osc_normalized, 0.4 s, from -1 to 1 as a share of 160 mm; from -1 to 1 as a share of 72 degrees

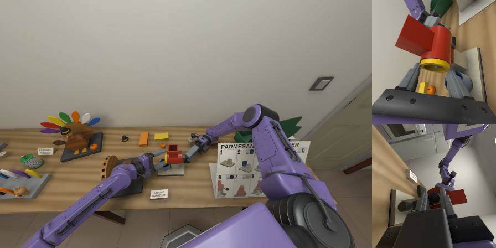R 428 -174 973, -40 92 0, 1 0 100, 27. L 475 -52 973, 32 -88 -36, -47 18 -86, 59. Base. Camera 125 -31 1547, 65 -27 -71, -38 -92 0

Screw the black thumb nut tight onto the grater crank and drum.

[-0.006, -0.013, -0.005, 0.000, 0.000, 0.000, 0.59, -0.005, -0.001, 0.000, 0.000, 0.000, 0.000, -0.04, 0.001, 0.000, 0.001]
